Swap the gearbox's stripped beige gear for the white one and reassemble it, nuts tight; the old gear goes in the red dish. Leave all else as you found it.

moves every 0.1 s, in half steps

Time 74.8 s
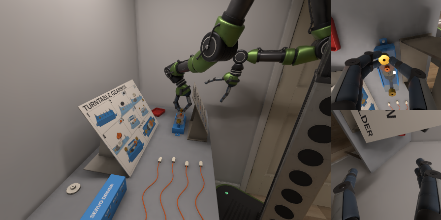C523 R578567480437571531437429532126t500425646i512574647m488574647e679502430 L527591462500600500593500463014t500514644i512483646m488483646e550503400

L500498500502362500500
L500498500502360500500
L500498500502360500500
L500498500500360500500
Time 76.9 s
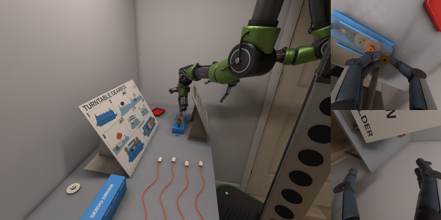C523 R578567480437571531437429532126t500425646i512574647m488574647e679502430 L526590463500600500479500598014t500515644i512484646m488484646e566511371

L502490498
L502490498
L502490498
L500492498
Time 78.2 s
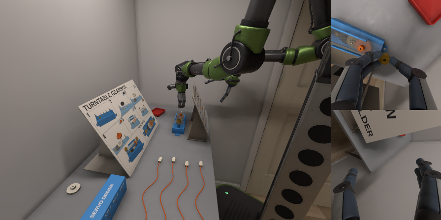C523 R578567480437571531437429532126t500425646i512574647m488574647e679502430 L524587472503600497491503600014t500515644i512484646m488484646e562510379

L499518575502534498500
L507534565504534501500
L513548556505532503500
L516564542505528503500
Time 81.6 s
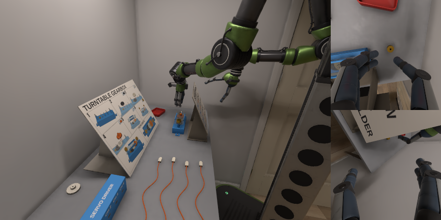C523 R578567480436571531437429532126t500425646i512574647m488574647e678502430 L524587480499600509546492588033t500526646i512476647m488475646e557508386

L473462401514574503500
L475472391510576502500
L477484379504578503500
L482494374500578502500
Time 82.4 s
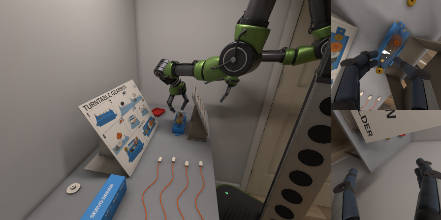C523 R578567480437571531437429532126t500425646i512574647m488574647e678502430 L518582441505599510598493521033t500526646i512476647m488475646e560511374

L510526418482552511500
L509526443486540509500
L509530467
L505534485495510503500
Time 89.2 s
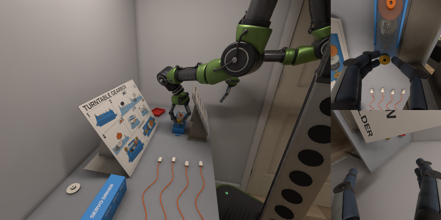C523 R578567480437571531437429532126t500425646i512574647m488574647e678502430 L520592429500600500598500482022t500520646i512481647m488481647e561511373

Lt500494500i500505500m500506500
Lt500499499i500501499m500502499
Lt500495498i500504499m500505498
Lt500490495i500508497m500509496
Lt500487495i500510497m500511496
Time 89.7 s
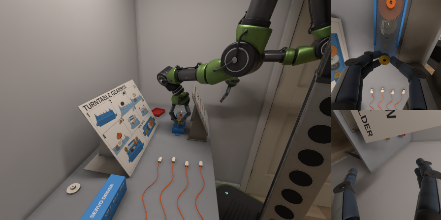C523 R578567480437571531436429532126t500425646i512574647m488574647e678502430 L520592429500600500598500482016t500516645i512483647m488483647e561511373

L500498498500476500500i500510496m500511496
L500498500500438500500m500511496
L500498500500404500500
L500498500500386500500
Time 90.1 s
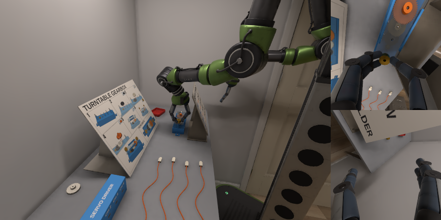C523 R578567480437571531437429532126t500425646i512574647m488574647e678502430 L520592429500600499598500518016t500516645i512483646m488484646e563511371

L500498500502382500500i500509497
L500498500502382500500
L500498500502382500500
L500498500502380500500
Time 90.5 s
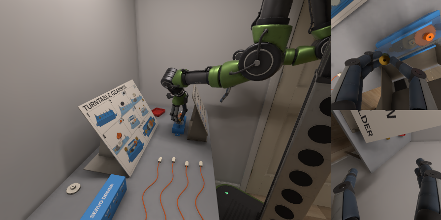C523 R578567480437571531437429532126t500425646i512574647m488574647e678502430 L519592429500600499564500576015t500516645i512483646m488484646e570512364

L500498498502380500500
L500498498502380500500
L500498498500382502500
L501498496500384502500
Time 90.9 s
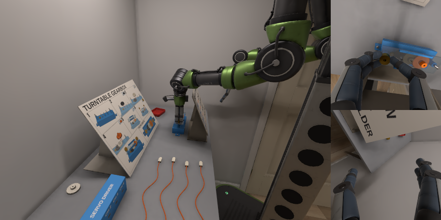C523 R578567480437571531437429532126t500425646i512574647m488574647e678502430 L519592429501600499508501600015t500516645i512483646m488484646e578511357

L500498498502406502500
L500498498504442503500
hold
hold
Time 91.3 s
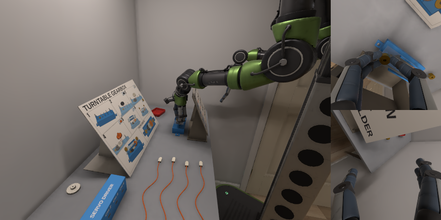C523 R578567480437571531437429531126t500425646i512574647m488574647e678502430 L519592429500600501466500594015t500517645i512484646m488484646e581510352

hold
hold
L502498498500504500500t500494498i500505499m500505499
L502498498500512500500t500501500i500501500m500501500
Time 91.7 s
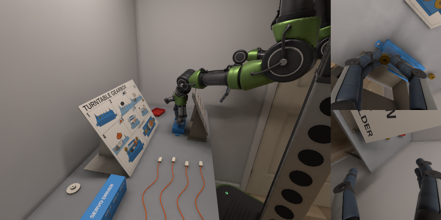C523 R578567480437571531437429532126t500425646i512574647m488574647e678502430 L519592429500600500467500595016t500517645i512483646m488484647e581510352

L503498496498544500500t500502500i500499500m500498500
L502500498498578500500t500503500i500497500m500497500
L502500500500610500500t500503500i500496500m500495500
L502500500502626500500t500503500
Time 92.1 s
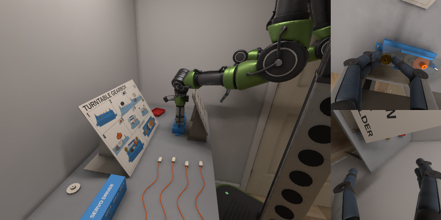C523 R578567480437571531437429531126t500425646i512574647m488574647e678502430 L519592429500600499503501600022t500520645i512481647m488481647e579511356

L502498500502636498500m500497500
L502498500500640498500t500502500i500498500m500498500
L502498500500640498500
L500498498498640498500m500499500
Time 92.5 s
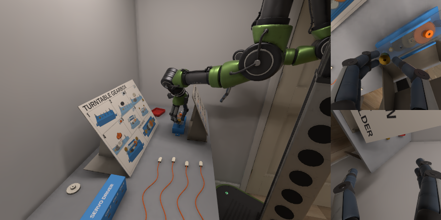C523 R578567480437571531437429532126t500425646i512574647m488574647e678502430 L520592429499600500574500567027t500523646i512478647m488478647e571512364

L501498496498640498500
L501498496498640500500
L503498496498612500500
L502498498498568500500
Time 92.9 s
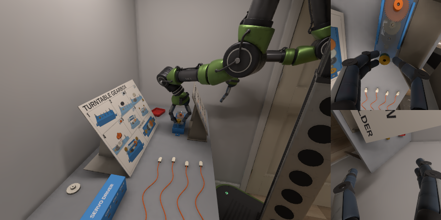C523 R578567480437571531436429532126t500425646i512574647m488574647e678502430 L520592429500600501599500488028t500523646i512478647m488478647e562511372

hold
L500498498
hold
Lt500499500i500501500m500501500
Lt500495500i500505500m500505500
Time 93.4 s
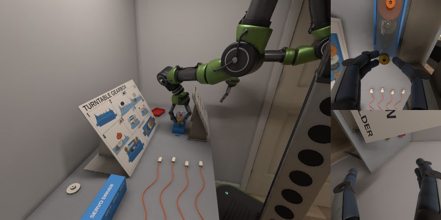C523 R578567480437571531437429532126t500425646i512574647m488574647e678502430 L520592429500600500598500482027t500523645i512478647m488478647e561511373

hold
Lt500495500i500505500m500505500
Lt500495500i500505500m500501500
Lt500499499i500501499m500502499
Lt500496498i500503498m500505498
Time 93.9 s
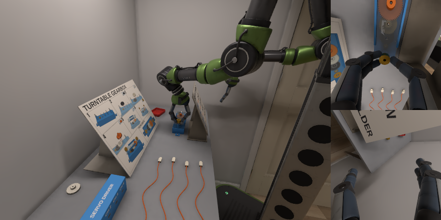C523 R578567480437571531436429532126t500425646i512574647m488574647e678502430 L520592429500600500598500482018t500517646i512483647m488481647e561511373

Lt500493497i500506498m500508498
Lt500492497i500507498m500508498
L500498498500476500500
L500498500500438500500i500507498m500508498
L500498500500404500500t500492497m500508497
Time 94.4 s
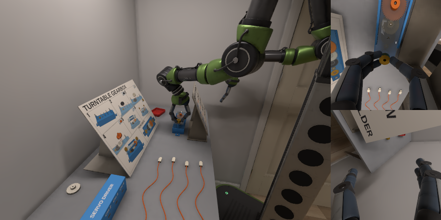C523 R578567480437571531436429532126t500425646i512574647m488574647e678502430 L520592429500600500600500494015t500516645i512484646m488484647e562511372

L502498500500388500500t500491497i500507498
L502498500500384500500
L500498500502382500500t500490496m500508497
L500498500502382500500t500489496i500509497m500509497
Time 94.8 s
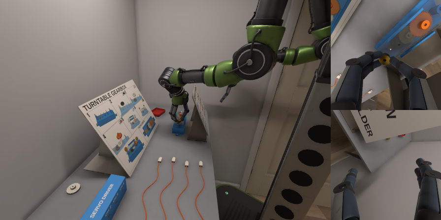C523 R578567480437571531436429532126t500425646i512574647m488574647e678502430 L520592429500600499582500557015t500516645i512484646m488484646e568512366

L500498500502380500500
L500498500502380500500
L498498498502382502500
L498498498500384502500
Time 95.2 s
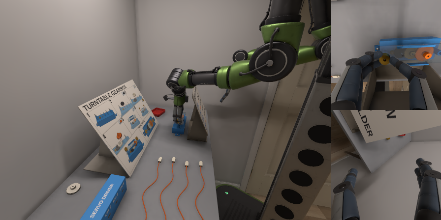C523 R578567480437571531437429532126t500425646i512574647m488574647e678502430 L519592429501600500525500597014t500516645i512485646m488484646e577511358

L499500496500384502500
L500498498502406502500
L500498498502442502500
hold
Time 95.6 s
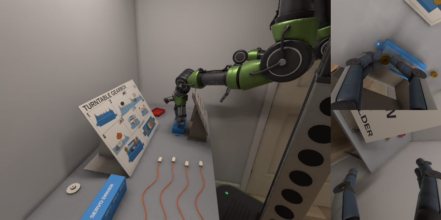C523 R578567480437571531437429532126t500425646i512574647m488574647e678502430 L519592429501600500469500595014t500516645i512485646m488485646e581510353

hold
hold
hold
L500498498500504502500t500494498i500504499m500504499
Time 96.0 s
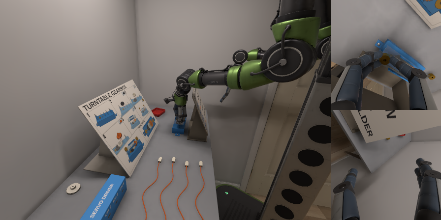C523 R578567480437571531437429532126t500425646i512574647m488574647e678502430 L519592429500600500467500594014t500516645i512485646m488485646e581510352

L500498498500512500500t500501500i500501500m500501500
L503500496500544500500t500502500i500499500m500499500
L502500498500578500500t500503500i500497500m500497500
L502500498500610500500t500503500i500496500m500495500
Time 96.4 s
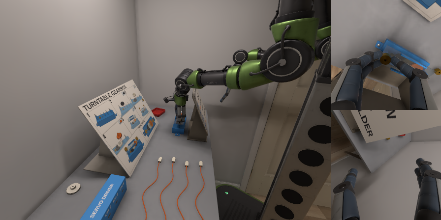C523 R578567480437571531437429531126t500425646i512574647m488574647e678502430 L519592429500600500480500598018t500519645i512484647m488484646e580510354

L502500500500626500500t500503500i500494500m500494500
L502498500502636498500t500504500
L502498500502640498500t500502500
L502498500500640498500
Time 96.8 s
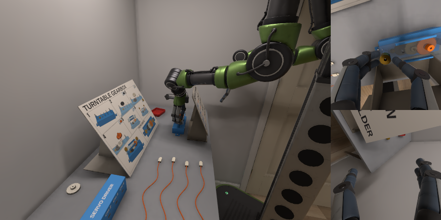C523 R578567480437571531437429532126t500425646i512574647m488574647e678502430 L520592429499600500559500581028t500523645i512478647m488478646e573511362

L500498498498640500500i500499500
L500498498498640500500
L501498496498640498500
L503498496498612498500
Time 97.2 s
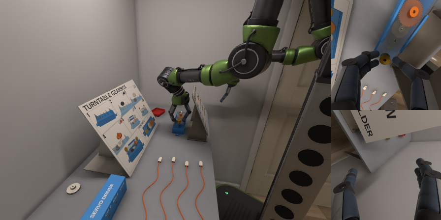C523 R578567480437571531436429532126t500425646i512574647m488574647e678502430 L520592429499600501599501512029t500523645i512478647m488478646e564511370

L503498496498568498500
hold
L500498498
hold
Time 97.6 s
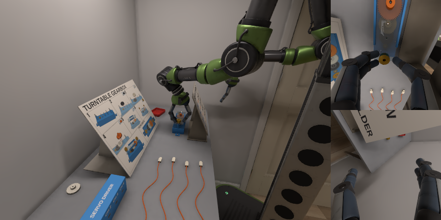C523 R578567480437571531436429532126t500425646i512574647m488574647e678502430 L520592429501600501598499482029t500523645i512478647m488478646e561511373

Li500501500m500501500
Lt500496500i500505500m500505500
hold
Lt500496500i500505500m500505500
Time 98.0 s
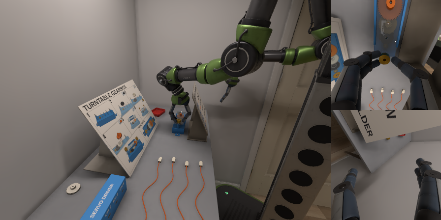C523 R578567480437571531437429532126t500425646i512574647m488574647e678502430 L520591429501600500598500482022t500520645i512481647m488481647e561511373

Lt500496500i500501500m500505500
Lt500496500m500505500
Lt500496500m500500499
Lt500498499i500504499m500503499
Lt500494497i500508497m500506497
Lt500490495i500511496m500511496
Lt500493497i500508497m500508497
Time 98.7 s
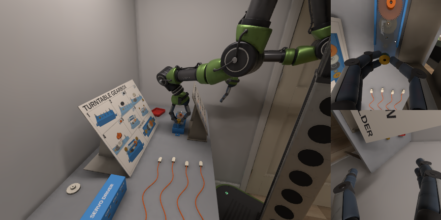C523 R578567480437571531436429532126t500425646i512574647m488574647e678502430 L520592429501600500598500482016t500516644i512482646m488484646e561511373

L500498500500476502500t500494498i500507498m500507498
L502498500500438502500
L502498500500404502500
L502498500500388500500
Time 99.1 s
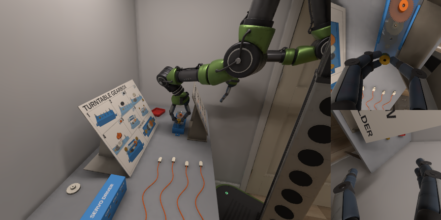C523 R578567480437571531436429532126t500425646i512574647m488574647e678502430 L520592429499600500600501510016t500516645i512483646m488484646e563511371

L500498500500382500500
L500498500500382500500t500492497i500507498m500507498
L500498500502382500500t500491496i500508497m500508497
L500498500502382500500t500489496i500509497m500509497
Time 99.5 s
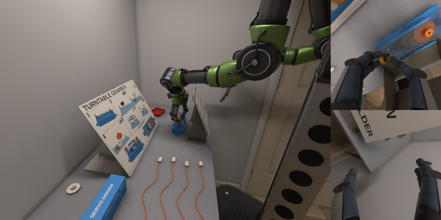C523 R578567480437571531437429532126t500425646i512574647m488574647e678502430 L519592429500600499571501571015t500516644i512483646m488485646e570512364

L498498500502382500500
L498498500502382502500
L498498500502382502500
L498498498500384502500
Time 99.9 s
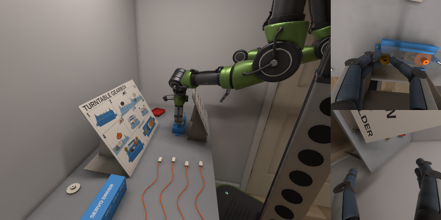C523 R578567480437571531437429532126t500425646i512574647m488574647e678502430 L519592429501600499517501599015t500516644i512483646m488485646e578511357

L498498498502406502500
L498498498502442502500
hold
Lt500491497i500507498m500507498
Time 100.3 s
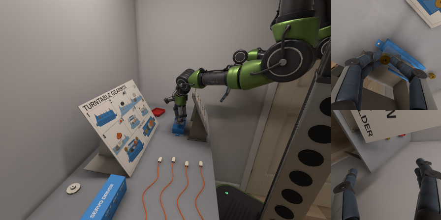C523 R578567480437571531437429532126t500425646i512574647m488574647e678502430 L519591429501600500467500595015t500516645i512484646m488485646e581510353

Lt500493497i500505498m500505498
Lt500492497i500506498m500506498
L500498498500502500500t500496499i500503499m500503499
L500498500500504500500t500499500i500501500m500501500
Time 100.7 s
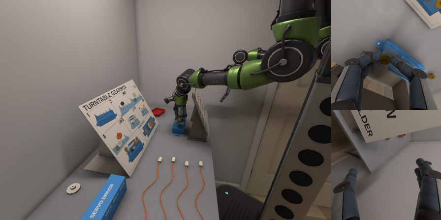C523 R578567480437571531437429532126t500425646i512574647m488574647e678502430 L519591429501600500467500594016t500517645i512483646m488485646e581510352

L500500498500526500500t500501500i500499500m500499500
L502500498500562500500t500503500i500497500m500497500
L502500498500596500500t500504500i500496500m500496500
L502500500500620500500m500496500
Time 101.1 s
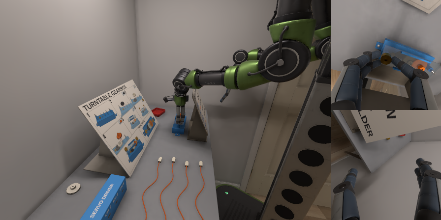C523 R578567480437571531437429531126t500425646i512574647m488574647e678502430 L519592429500600499503501600023t500521645i512480647m488482647e580510355

L502498502502632500500i500498500
L502498500500638500500t500501500i500499500m500497500
L502498498500640498500t500501500i500499500
L502498498498640498500t500501500m500498500
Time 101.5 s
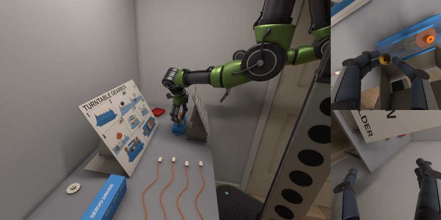C523 R578567480437571531437429532126t500425646i512574647m488574647e678502430 L519592429499600500574501567027t500522645i512478647m488479647e572512363

L503498496498642498500t500501500
L501498496498642500500
L501498496498630498500t500501500
L500498498498590498500
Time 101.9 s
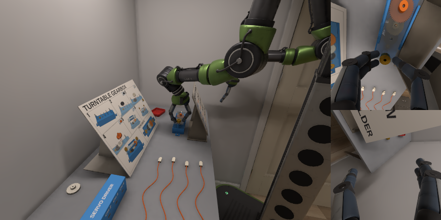C523 R578567480437571531436429532126t500425646i512574647m488574647e678502430 L520591429499600501600501494028t500523645i512478647m488478647e563511371

L502498498
L502500498498514500500
hold
hold
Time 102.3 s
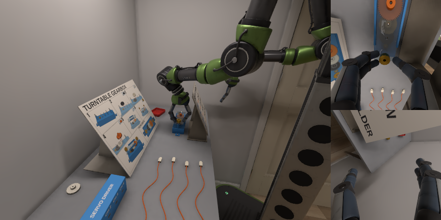C523 R578567480437571531437429532126t500425646i512574647m488574647e678502430 L520591429500600500598500482028t500524645i512478647m488478647e561511373

Lt500496500i500505500m500505500
L500498498t500491500
Lt500496500i500505500m500505500
Lt500496500i500505500m500505500
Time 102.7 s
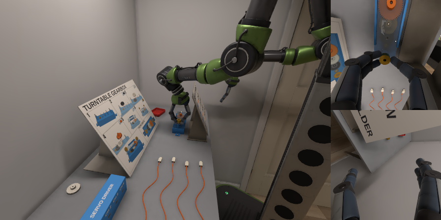C523 R578567480437571531436429532126t500425646i512574647m488574647e678502430 L520591429500600500598500482019t500518645i512483647m488482647e561511373

Lt500499500i500501500m500501500
Lt500494498i500504498m500504498
Lt500490496i500507497m500507497
Lt500487494i500509496m500510496
L502498498500492500500t500488495
L502498500500458500500i500509497
L500498500500420500500t500489496
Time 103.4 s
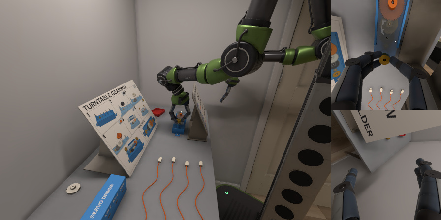C523 R578567480437571531436429532126t500425646i512574647m488574647e678502430 L520592429500600500599500484015t500516644i512484646m488483646e561511373

L500498500500394500500
L500498500500384500500
L500498500500382500500
L500498500502380500500
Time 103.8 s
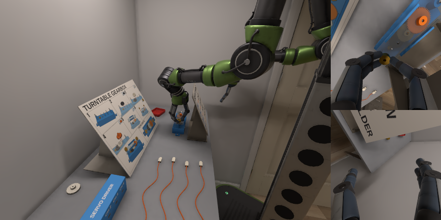C523 R578567480437571531437429532126t500425646i512574647m488574647e678502430 L520592429500600499591500542015t500516644i512484646m488484646e567512367

L500498500502382502500
L498498500502382502500
L498498498502382502500
L498498498502382502500
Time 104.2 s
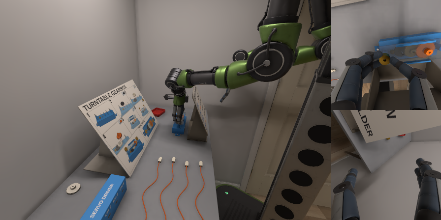C523 R578567480437571531437429532126t500425646i512574647m488574647e678502430 L519592429501600499542501591015t500516644i512484646m488484646e576511359

L498498498500382502500
L498498498500390502500
L498498498502424502500
L500498498504460503500
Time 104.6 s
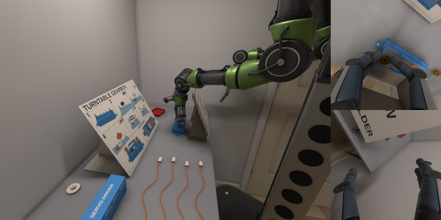C523 R578567480437571531437429532126t500425646i512574647m488574647e678502430 L519592429501600499472501596015t500516644i512485646m488484646e580510353

hold
hold
hold
L500498498500504500500t500491497i500506498m500506498
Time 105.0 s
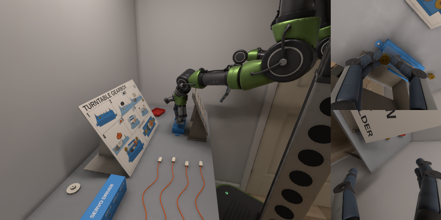C523 R578567480437571531437429532126t500425646i512574647m488574647e678502430 L519592429500600500466500594015t500516644i512485646m488484646e581510352

L500498498500512500500t500497499i500502499m500502499
L501498496498544500500t500501500i500499500m500499500
L502498498498578500500t500502500i500498500m500498500
L502500498500610500500t500503500i500497500m500497500
